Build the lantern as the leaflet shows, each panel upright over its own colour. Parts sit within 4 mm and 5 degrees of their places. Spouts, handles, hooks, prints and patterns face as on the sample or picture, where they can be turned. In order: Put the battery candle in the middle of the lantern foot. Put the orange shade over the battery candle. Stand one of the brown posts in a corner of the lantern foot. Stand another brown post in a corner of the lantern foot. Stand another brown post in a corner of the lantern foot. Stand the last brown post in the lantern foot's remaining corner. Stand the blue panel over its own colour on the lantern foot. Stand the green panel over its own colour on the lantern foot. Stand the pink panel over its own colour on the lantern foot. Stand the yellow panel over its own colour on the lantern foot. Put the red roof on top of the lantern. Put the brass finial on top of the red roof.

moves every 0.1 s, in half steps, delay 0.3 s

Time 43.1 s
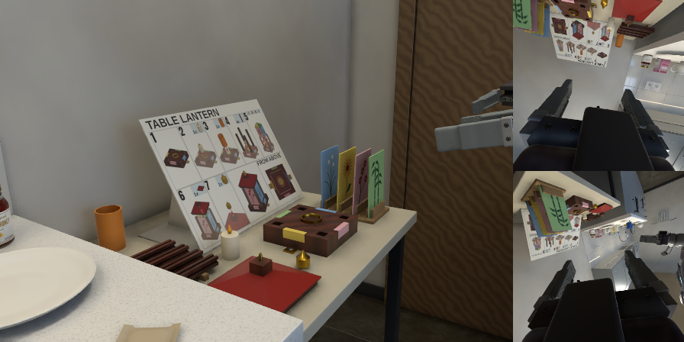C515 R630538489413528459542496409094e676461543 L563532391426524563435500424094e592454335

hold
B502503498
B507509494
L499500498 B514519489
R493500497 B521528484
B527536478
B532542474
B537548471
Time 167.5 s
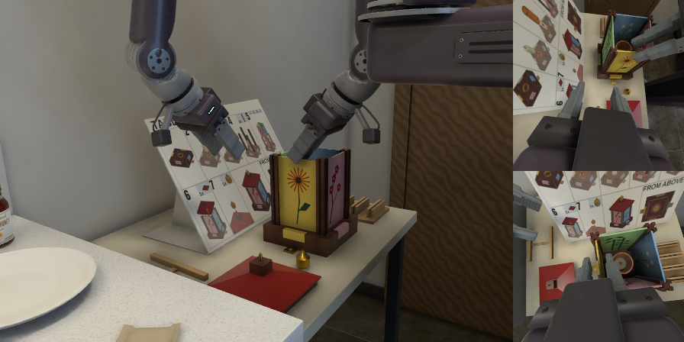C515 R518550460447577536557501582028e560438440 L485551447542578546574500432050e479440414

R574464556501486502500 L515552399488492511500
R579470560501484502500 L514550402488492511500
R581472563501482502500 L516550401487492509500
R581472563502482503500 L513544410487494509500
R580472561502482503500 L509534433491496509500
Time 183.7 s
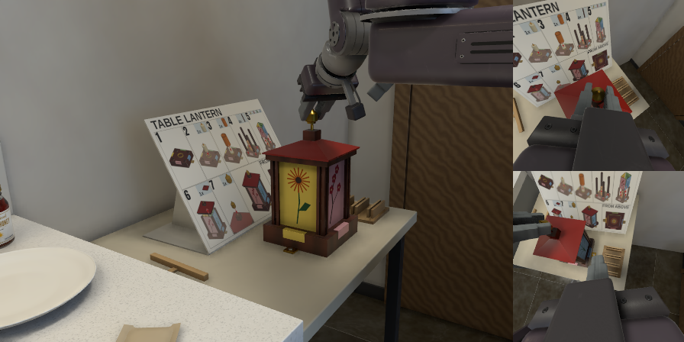C515 R563529494436574517526500597000e601418483 L527535474480562576596499526025e534434448

L500516500
L502512499
L500514497
L500512497
L499506498
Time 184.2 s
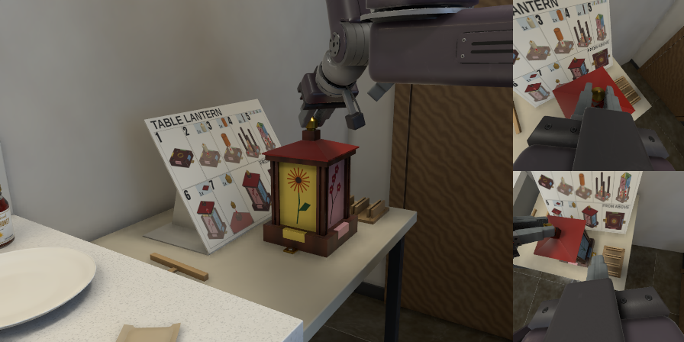C515 R563529494435574517526500597000e601418483 L527538474480561576596499526025e534438449

L499502498
L499500498
hold
hold
L500500497500500500521
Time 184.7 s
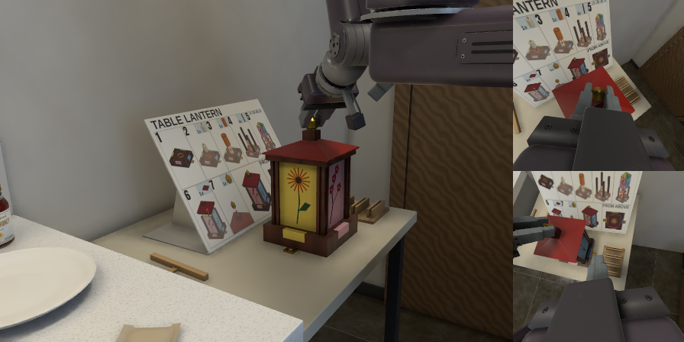C515 R563529494435574517526500597000e601418483 L527538474480562576596499526025e534437449

hold
hold
hold
R500498497500500500540 L500496497
R500498497500500500540 L503490493
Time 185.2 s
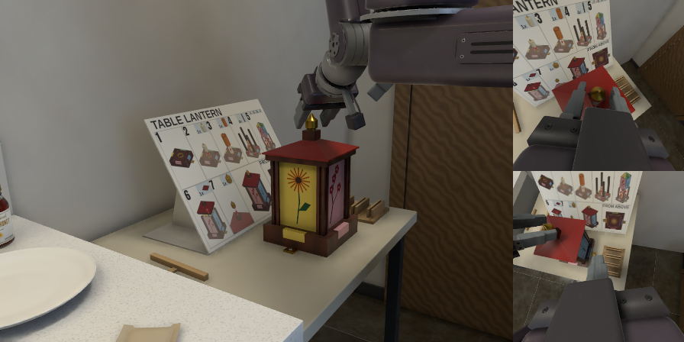C515 R563529494436574517526500597000e601418483 L527538474480562576596499526046e534438449

R500498497500500500540 L504480488
R500498497500500500540 L505470479
R500500497500500500540 L505462477500500500540
R500500497500500500519 L504472485500500500540
L501488494500500500528
R502498499
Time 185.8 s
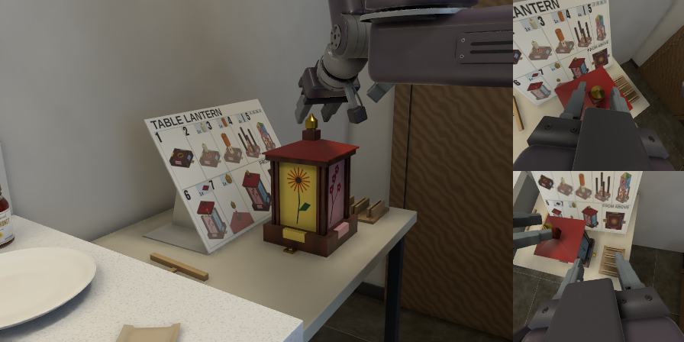C515 R563529494436575517526500597086e601418483 L527534471480562576596499526050e535432446

hold
hold
hold
hold
hold
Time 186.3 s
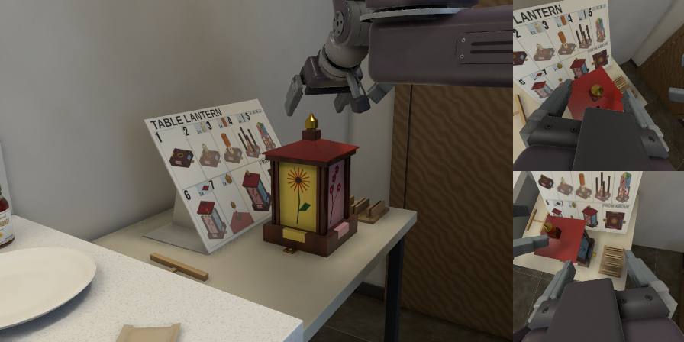C515 R563529494436575517526500597094e601418483 L528531470480562576596499526094e535430445

hold
hold
R497498495
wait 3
B499500500
B492500500
B479500500
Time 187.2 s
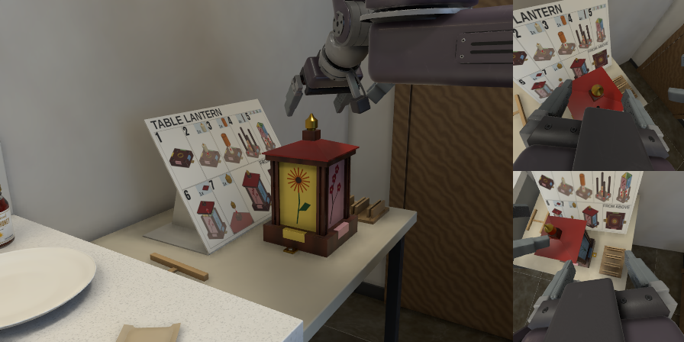C515 R562529494436575517526500597094e601417483 L528531470480562576596499526094e535430445

B463500500
B451500500
B444500500
B444500500
B450500500
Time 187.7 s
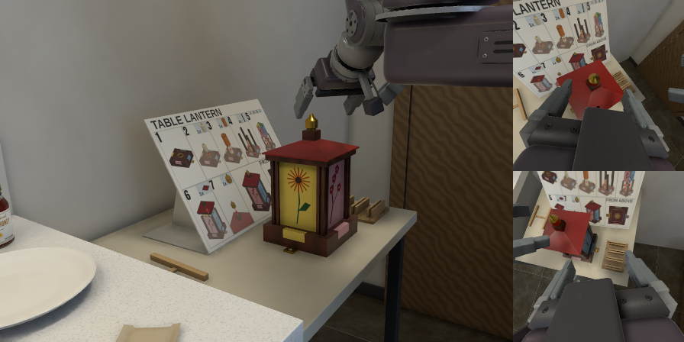C515 R571530484436575517526501597094e610417472 L536532459480563575597499526094e544430434

B462500500
R491504509 B477500500
hold
hold
hold
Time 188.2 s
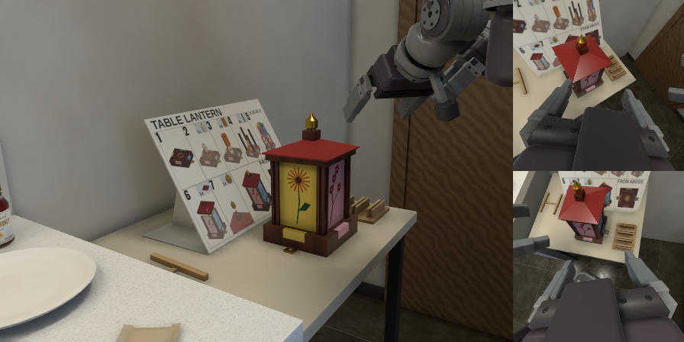C515 R587529464435574517526500597094e624418454 L552531440480562576596499526094e558430416

hold
hold
L504496492
hold
hold
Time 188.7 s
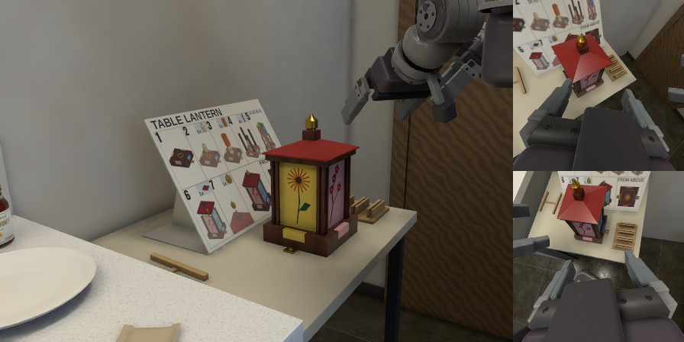C515 R585529466436575517526500597094e624418454 L551531441480563576596499526094e558430416

hold
hold
hold
hold
hold
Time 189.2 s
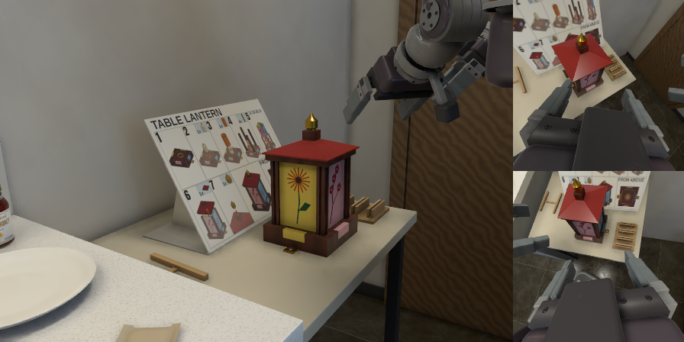C515 R586529465436575517526500597094e624418454 L551531441480562576596499526094e558430416

hold
hold
hold
hold
hold
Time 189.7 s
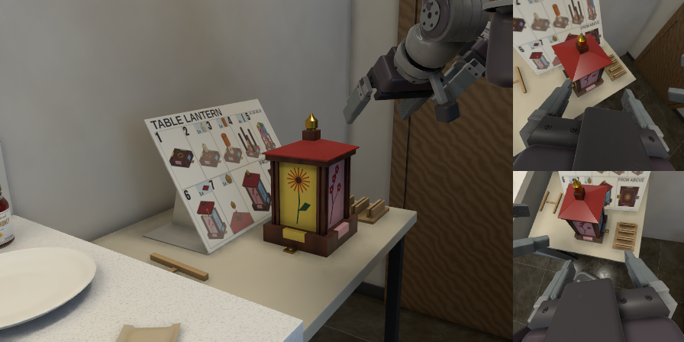C515 R586529465436575517526500597094e624418454 L551531441480562576596499526094e558430416

hold
hold
hold
hold
hold
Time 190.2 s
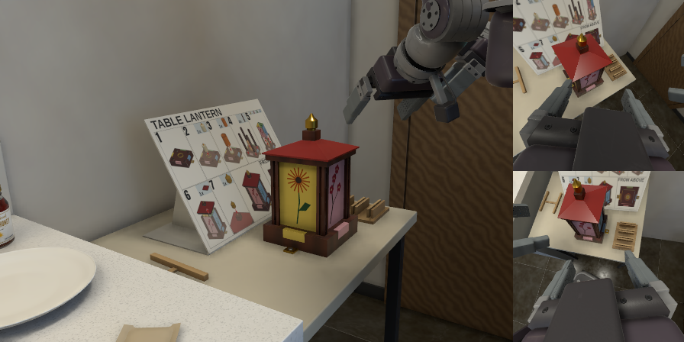C515 R586529465436575517526500597094e624418454 L551531441480562576596499526094e558430416

done
